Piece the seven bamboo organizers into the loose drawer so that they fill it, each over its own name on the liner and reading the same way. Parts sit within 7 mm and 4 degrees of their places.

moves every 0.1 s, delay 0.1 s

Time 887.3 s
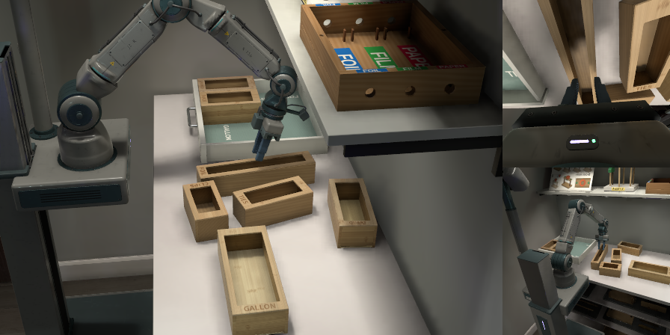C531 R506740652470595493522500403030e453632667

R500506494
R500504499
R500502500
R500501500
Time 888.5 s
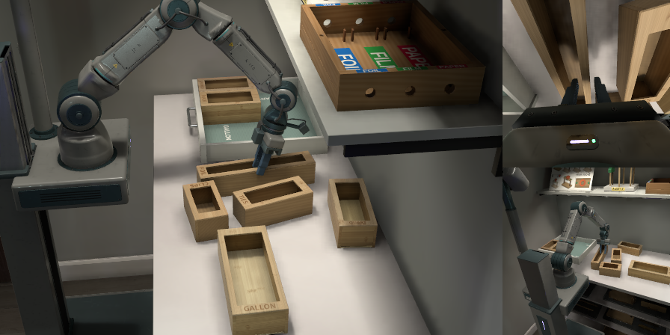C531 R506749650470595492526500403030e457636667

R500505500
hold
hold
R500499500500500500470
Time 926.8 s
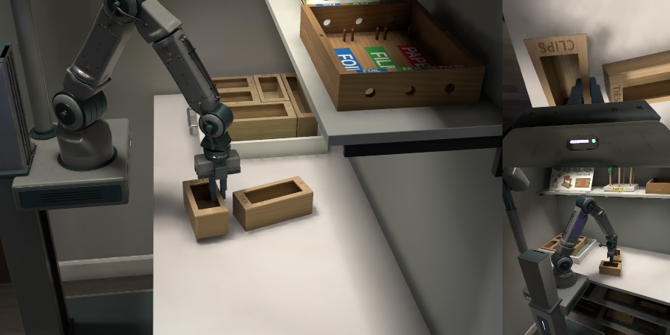C531 R479747616499600501596501527014e431618633

R512453518499510500500
R516457525500514500500
R519469529500516500500
R521484531500517500500
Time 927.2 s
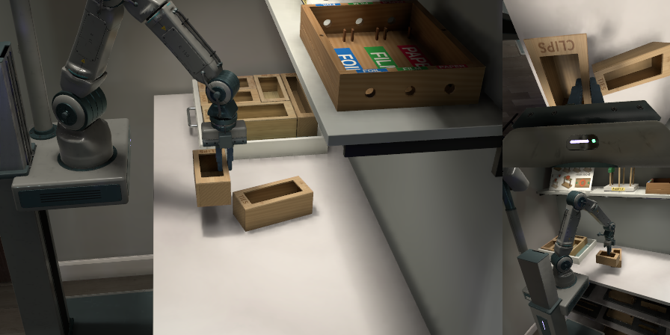C531 R484730623499600500599501513014e422612642

R522495532500518500500
R521500532501519501500
R521500531501519500500
R521500532500518500500
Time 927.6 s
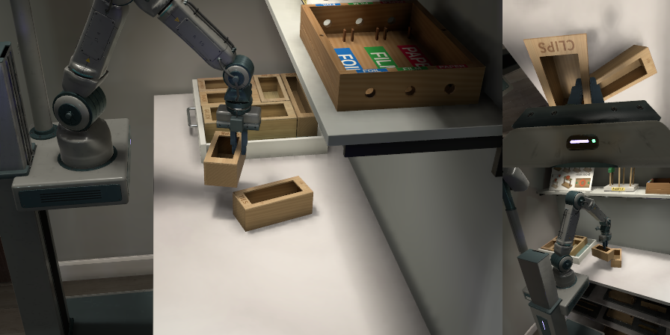C531 R494726638499600501598501482014e425613647

R521499533500518500500
R521500532500519500500
R521500531500519500500
R521500532500518500500
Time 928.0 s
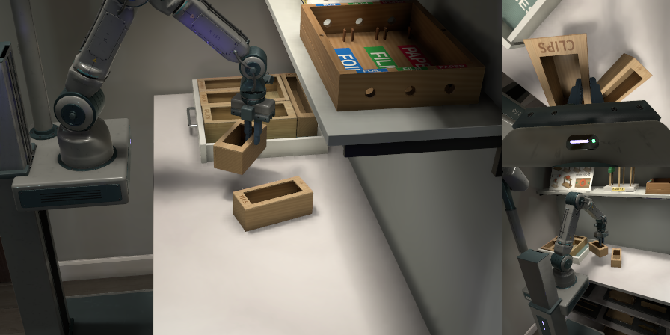C531 R503726651499600500591501459014e432615653

R522499533500518500500
R521499532500519500500
R521500531500519500500
R521500532500518500500
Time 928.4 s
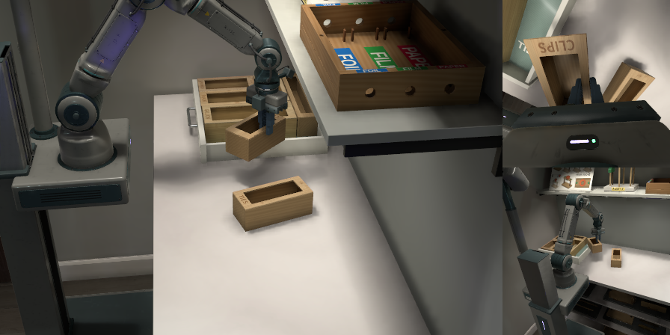C531 R513726666499600500574501432014e439619660

R521500532500518500500
R521499532500518500500
R521499532500518499500
R521499532500519499500e513516523
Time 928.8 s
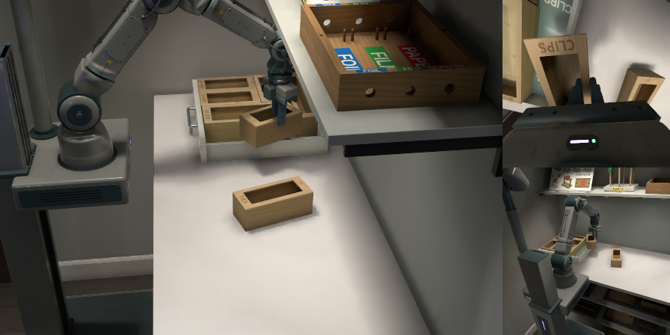C531 R522726680499600499553500415014e445625667

R521499532501519500500
R521500532501518500500
R520500529500517500500
R517500526500515500500
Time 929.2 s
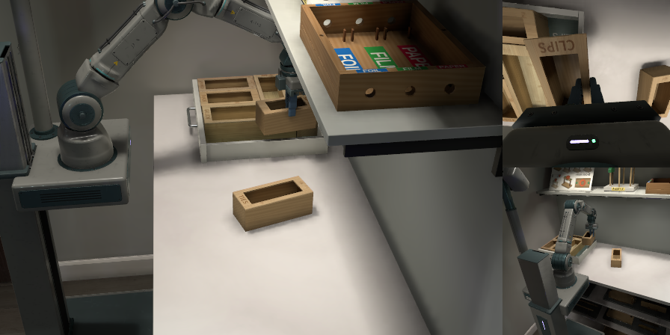C531 R532726694499600500527500404014e451633677

R512501519500511500500
R507504510500506500500
R503505504
R501504502501501499500
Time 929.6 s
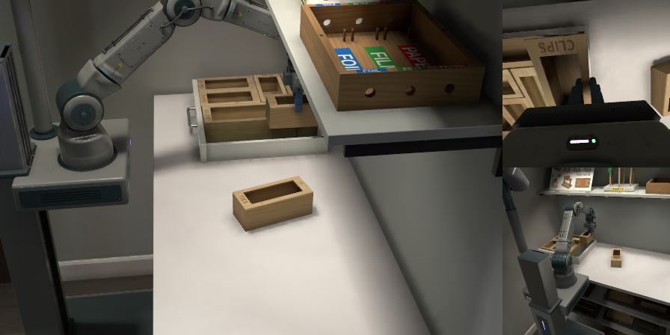C531 R536727701499600499513499401014e456639682

R500503501
R499502500
hold
hold
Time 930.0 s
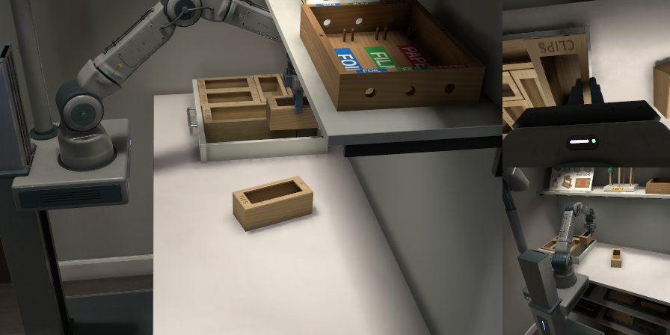C531 R536729701499600500512500401014e456640682

hold
R501502499500499500500
R501504499
R501506499
R500506500
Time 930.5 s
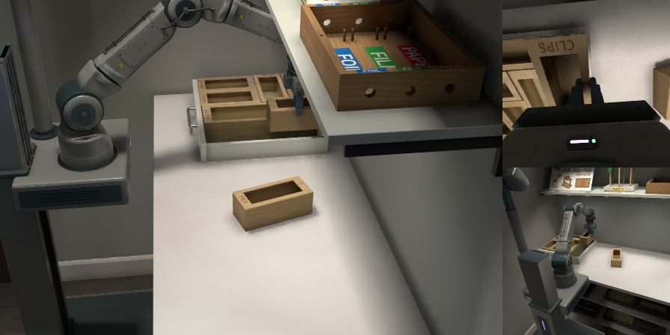C531 R537730701499600500513500401014e456640682

R499507503
R499508505
R499512504
R500515501500500500500
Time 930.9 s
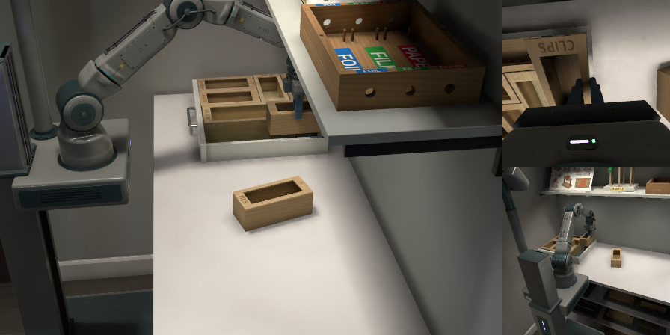C531 R537734702499600500513500401014e457642683

R500518500
R500519500
R501519500
R501519499
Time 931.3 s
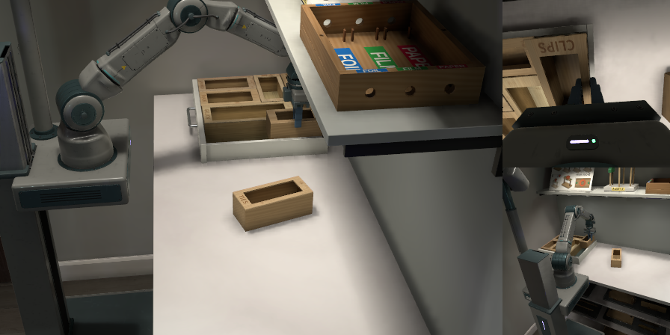C531 R537742702499600499513499401014e459645684

R502517499
R502514499
R501509499500500500500
R501504500
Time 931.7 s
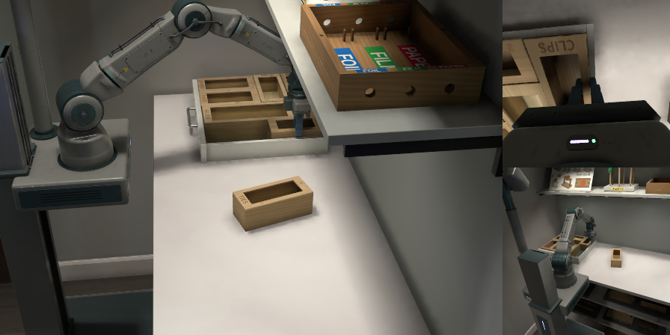C531 R537749702499600500513500401014e462648685

R500501500
hold
hold
R500500500
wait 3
R500500500500500500514
hold
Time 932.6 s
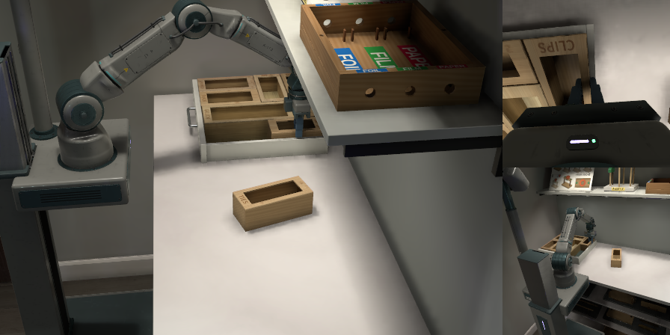C531 R538749702499600499513499401014e462649685

hold
hold
R500496500
R500486499
R499478495500500500503
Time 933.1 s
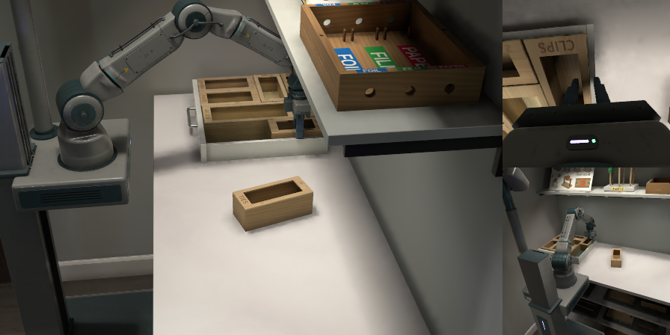C531 R538749702499600499513499401028e462649685

R497477487500499500500
R495482475500497500500
R492490459500496500500
R490497448500496501500
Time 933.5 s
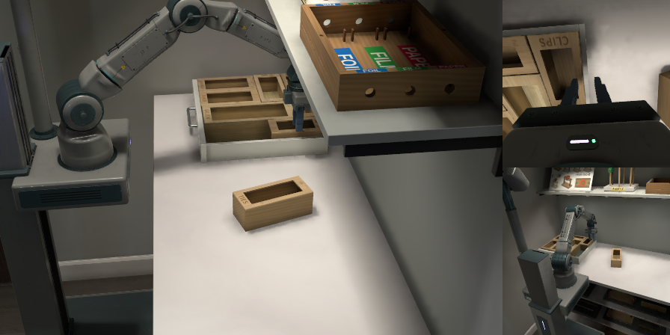C531 R536740696500600499515499401031e459643681

R489500444500495501500
R489500444500495500500
R488499444500495500500
R489499444500495500500
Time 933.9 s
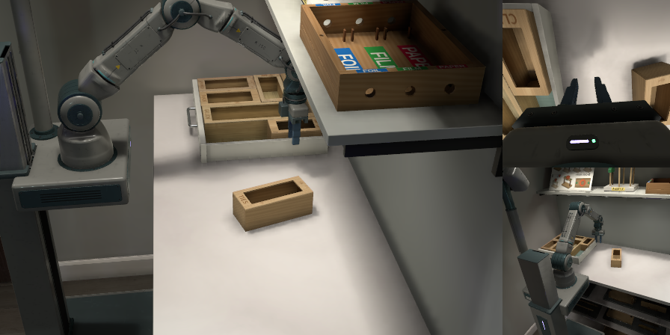C531 R532740673499600500522500402031e456636669

R489500444500495500500
R489500444500495500500
R489499444500495500500
R489499444499495500500
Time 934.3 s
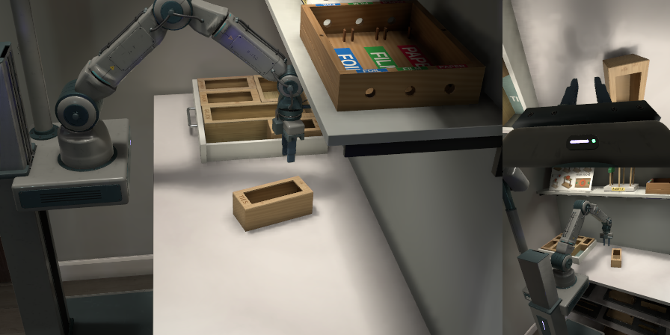C531 R527739649499600500529500404031e454632657

R488500444499495501500
R489501447500495501500
R490503452500495500500
R492506462500496500500
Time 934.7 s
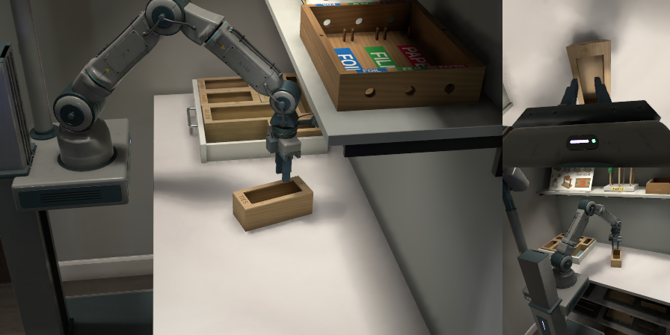C531 R522739625499600500537501407031e452631645

R495508477
R498508489
R500506497
R500503500
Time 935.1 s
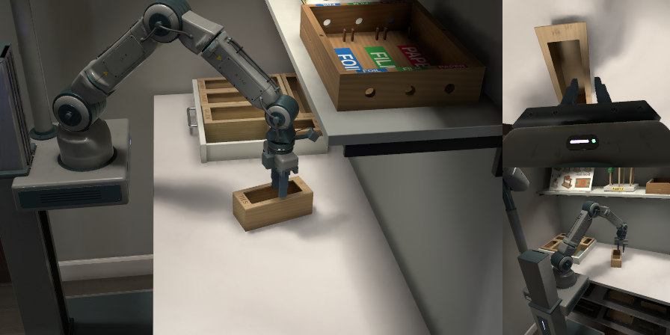C531 R520742613499600500540501408031e452633638

hold
hold
R500500500
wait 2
R500501501
hold
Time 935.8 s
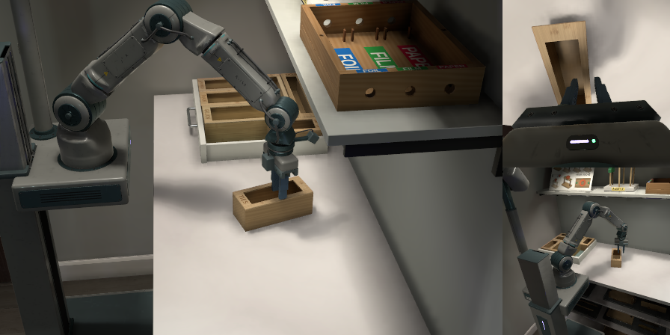C531 R520743613499600500540501408031e453633638

hold
hold
R500504500
R500510500500499499500
R500515500
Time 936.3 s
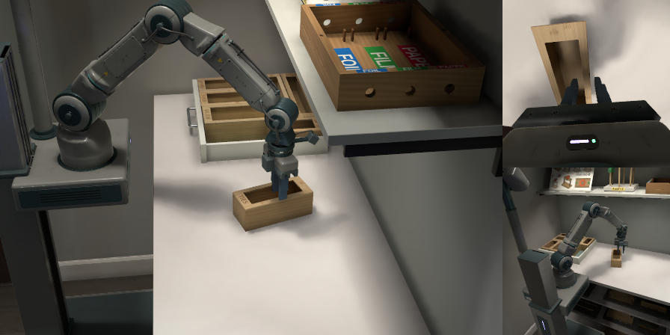C531 R520745614499600500540501408031e453634638

R500515499
R500512500
R500509500
R499505500
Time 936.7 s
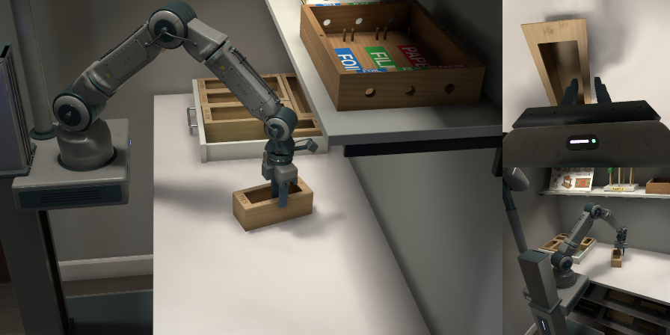C531 R520750614500600500541500409031e455636637

hold
hold
R500499500500500500469
hold
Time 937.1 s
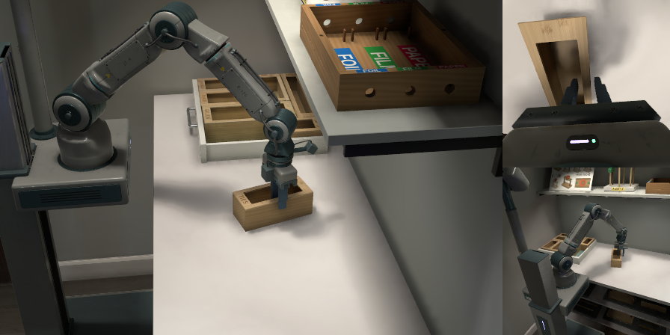C531 R519751614500600500541500409031e456637637

hold
hold
R500498500
R500489501
R499477504500501500500
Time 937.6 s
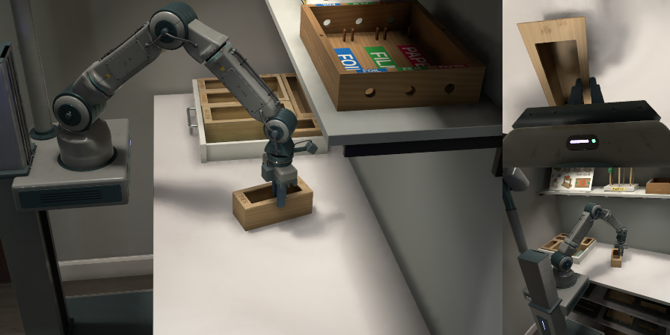C531 R519751614500600500541500409014e456637637

R495465514500502500500
R491457525500502500500
R488457534500503500500
R486463539501504501500
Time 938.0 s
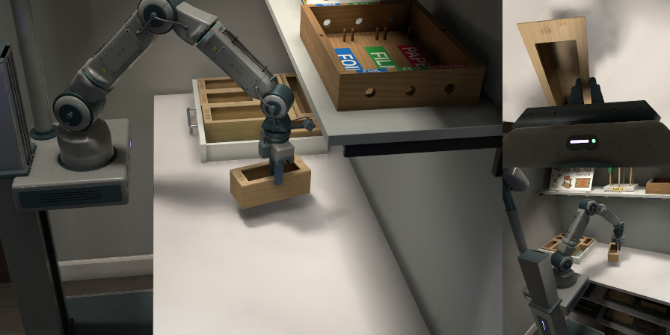C531 R517735621500600500538500408014e449629642

R484475544501504501500
R483487549500505500500
R482495552500505500500
R483498553500505500500
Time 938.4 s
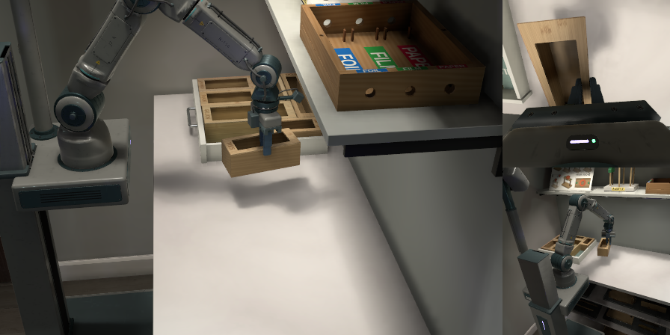C531 R510726641500600500531500405014e438620652

R482499552501505501500
R482500552501505501500
R482500552500505500500
R482499552500505500500
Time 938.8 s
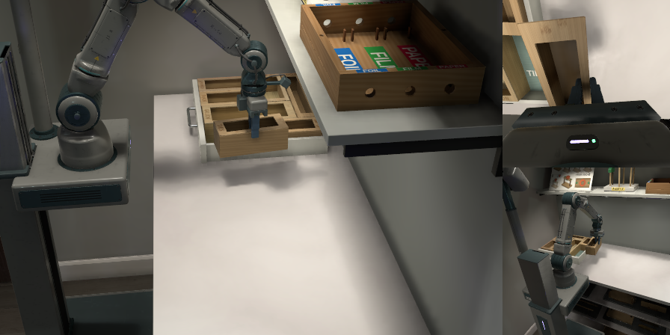C531 R502726664499600500524500403014e432616660

R481499552501505500500
R482499551501505500500
R484500546500505501500
R487500539500504501500
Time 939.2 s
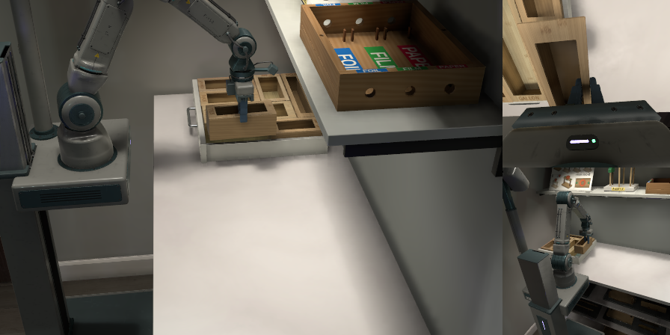C531 R494726686500600499516499401014e427614668

R492503525501502500500
R496505512501501500500
R498505504
R500504501
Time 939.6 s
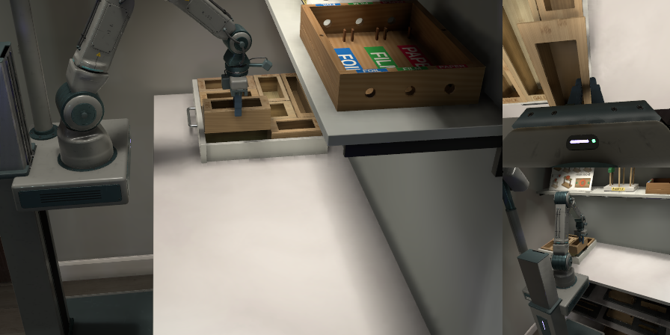C531 R491728695499600499513499401014e426614672

R500502500
R500501499
hold
hold
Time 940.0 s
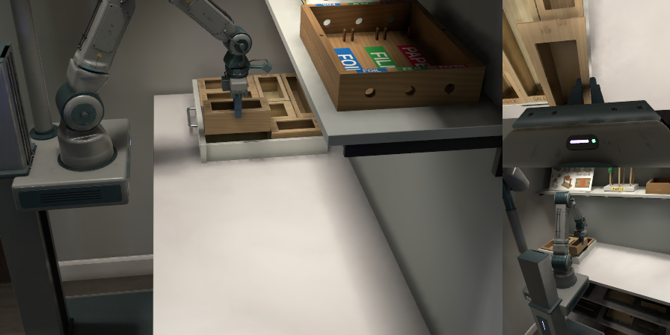C531 R491729695499600499513500401014e427615673

R500499500
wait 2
R500501500
R501504500
R501505499500500499500
R500505500
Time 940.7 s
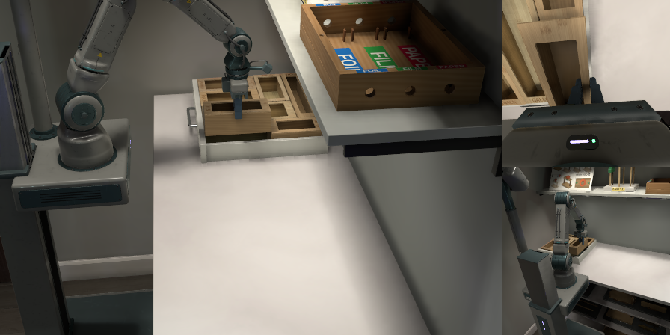C531 R492730695499600499513500401014e428615673

R500506503
R502509505
R502512504
R501515502
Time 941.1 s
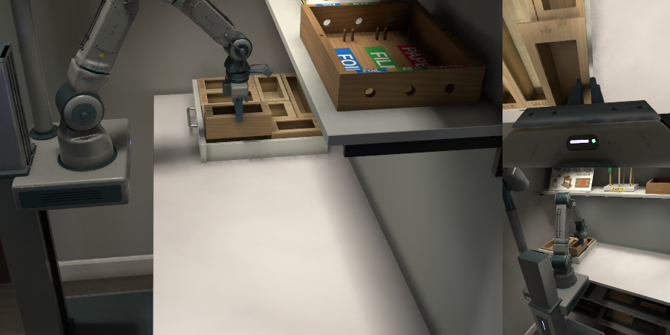C531 R492734696500600499513499401014e430616674

R500517501501500500500e509507507
R499519500
R499519500
R500519499
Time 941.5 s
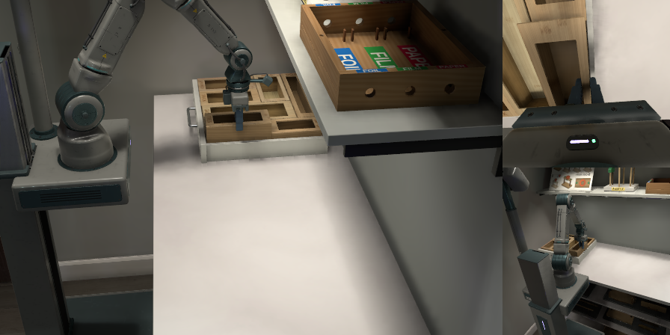C531 R492740697500600500513500401014e433619677

R500517499
R500514499
R499509499
R499504499
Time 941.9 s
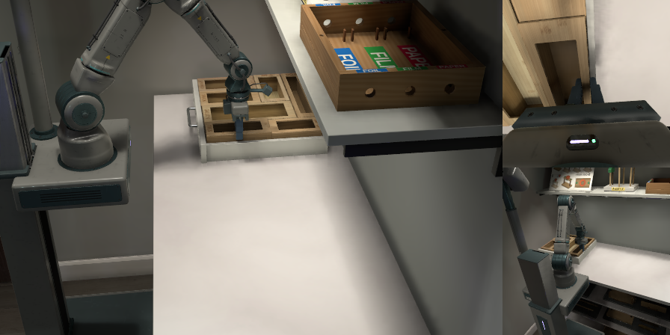C531 R492749696500600500513500401014e438622678

hold
hold
R500501500500500500513
hold
R500500500
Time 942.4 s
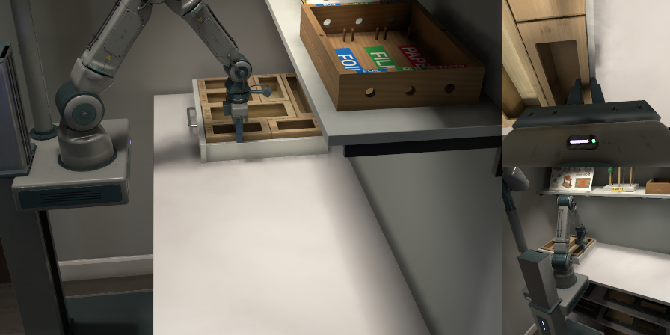C531 R492749696500600500513500401028e439623679

hold
R500493499
R500481500
R495468498
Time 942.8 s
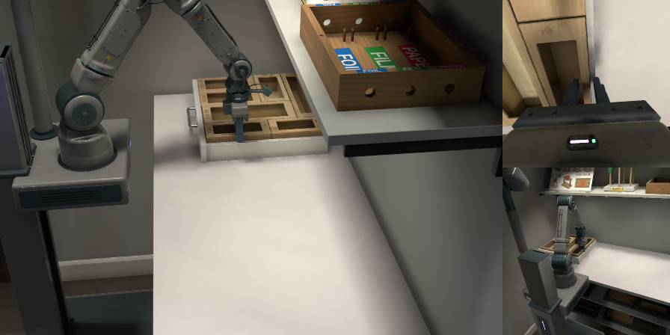C531 R492749696500600500513500401027e438622678

R486459495
R477458491
R471463490
R473473491500500501540
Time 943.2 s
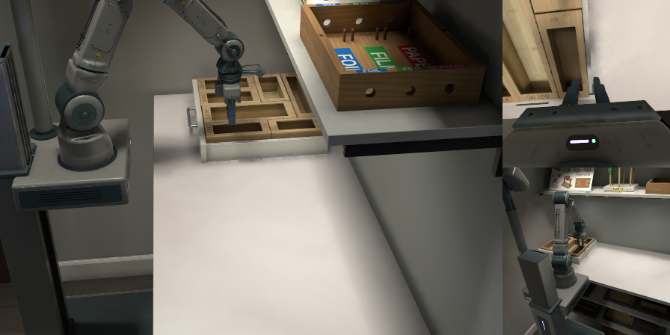C531 R485731694500600500513500401027e425614673

R482484494500500501540
R491493497500500500540
R497498499500500500540
R499500500500500500539
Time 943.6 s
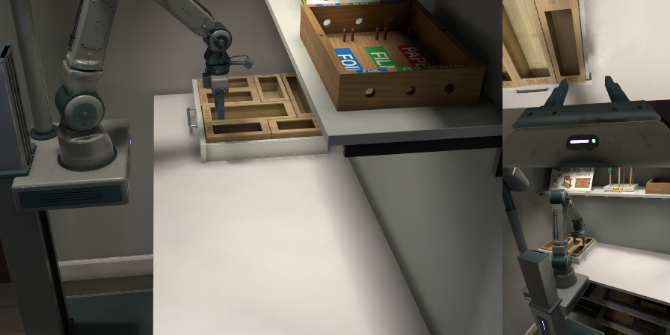C531 R478724691500600500513500401085e414609668

hold
hold
hold
hold
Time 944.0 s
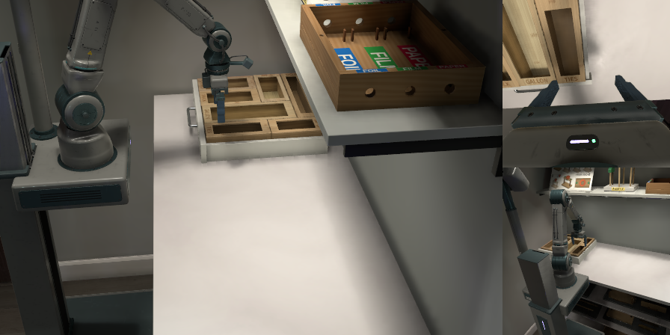C531 R478724691500600500513500401110e414609668

hold
hold
hold
hold
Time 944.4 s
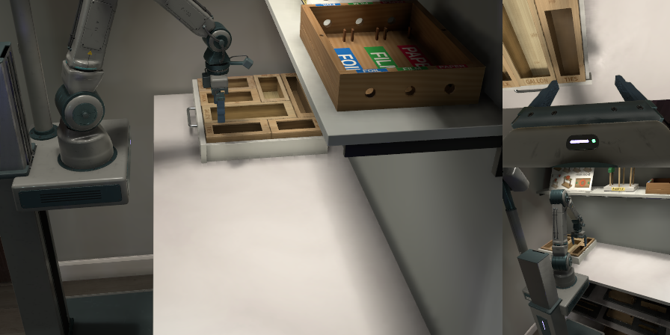C531 R478724691500600500513500401110e414609668

done
